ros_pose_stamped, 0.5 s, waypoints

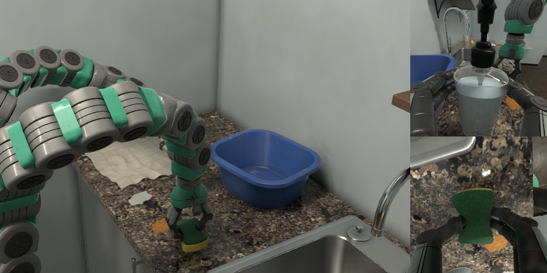R 486 -275 956, 0 0 -100, -96 29 0, 30, tips 0 -25 145, 12 22 146, -12 22 146. L 618 -86 1070, -3 -98 -18, -100 3 -1, 74, tips 0 49 146, 12 -42 146, -12 -42 146. Camera -149 -1174 1817, 53 71 -47, 81 -59 3
right_pose: {position: {x: 0.4859, y: -0.2748, z: 0.9559}, orientation: {x: -0.597, y: 0.802, z: -0.002, w: 0.001}}
right_gripper: {position: 0.0305}
right_thumb: {thumb_x: 0.0000, thumb_y: -0.0255, thumb_z: 0.1446}
right_index: {index_x: 0.0115, index_y: 0.0222, index_z: 0.1458}
right_middle: {middle_x: -0.0115, middle_y: 0.0219, middle_z: 0.1458}
left_pose: {position: {x: 0.6179, y: -0.0863, z: 1.0699}, orientation: {x: 0.532, y: -0.552, z: 0.448, w: 0.460}}
left_gripper: {position: 0.0737}
left_thumb: {thumb_x: 0.0000, thumb_y: 0.0487, thumb_z: 0.1456}
left_index: {index_x: 0.0115, index_y: -0.0419, index_z: 0.1464}
left_middle: {middle_x: -0.0115, middle_y: -0.0422, middle_z: 0.1464}

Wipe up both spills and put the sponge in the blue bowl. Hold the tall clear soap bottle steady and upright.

right_pose: {position: {x: 0.4811, y: -0.1969, z: 0.9859}, orientation: {x: -0.471, y: 0.882, z: 0.002, w: 0.002}}
right_gripper: {position: 0.0128}
right_thumb: {thumb_x: 0.0000, thumb_y: -0.0133, thumb_z: 0.1416}
right_index: {index_x: 0.0115, index_y: 0.0122, index_z: 0.1438}
right_middle: {middle_x: -0.0115, middle_y: 0.0129, middle_z: 0.1438}
left_pose: {position: {x: 0.6176, y: -0.0859, z: 1.0697}, orientation: {x: 0.536, y: -0.554, z: 0.444, w: 0.456}}
left_gripper: {position: 0.0589}
left_thumb: {thumb_x: 0.0000, thumb_y: 0.0359, thumb_z: 0.1451}
left_index: {index_x: 0.0115, index_y: -0.0301, index_z: 0.1456}
left_middle: {middle_x: -0.0115, middle_y: -0.0303, middle_z: 0.1456}
